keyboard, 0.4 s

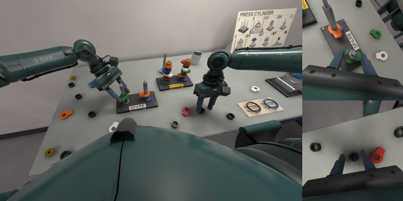R 243 389 246, 6 94 -34, -98 -1 -20, 46. L -127 351 292, 51 82 -27, -47 1 -88, 49. Base. Head -11 53. Camera 425, 0 80 60, 100 0 0

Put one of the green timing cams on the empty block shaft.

R> a1 f14 L> f34 w1 x10
